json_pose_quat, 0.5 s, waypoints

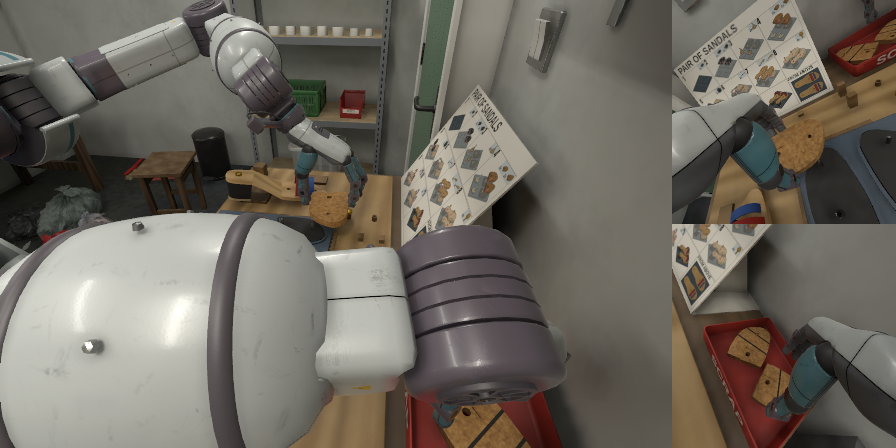R 1079 -189 83, 0 0 -100, 80 60 0, 93, tips 21 1 153, 30 114 155, 5 115 154. L 818 187 84, 2 -3 -100, -99 -15 -2, 77, tips 21 -8 153, 29 -106 155, 6 -105 154. Base. Camera 949 -414 463, -15 79 -59, 98 19 0
{"right": {"position": [1.079, -0.189, 0.083], "rotation": [0.000, 0.448, 0.894, 0.002], "gripper": 0.093, "thumb": [0.021, 0.001, 0.153], "index": [0.030, 0.114, 0.155], "middle": [0.005, 0.115, 0.154]}, "left": {"position": [0.818, 0.187, 0.084], "rotation": [0.002, 0.758, -0.652, 0.018], "gripper": 0.077, "thumb": [0.021, -0.008, 0.153], "index": [0.029, -0.106, 0.155], "middle": [0.006, -0.105, 0.154]}, "base": [0.000, 0.000, 0.000]}

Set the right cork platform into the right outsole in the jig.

{"right": {"position": [1.079, -0.189, 0.082], "thumb": [0.021, 0.000, 0.153], "middle": [0.006, 0.115, 0.154]}, "left": {"position": [0.786, 0.120, 0.092], "rotation": [-0.002, 0.913, -0.407, 0.017], "gripper": 0.062, "thumb": [0.026, -0.063, 0.141], "index": [0.029, -0.072, 0.149], "middle": [0.006, -0.087, 0.151]}}
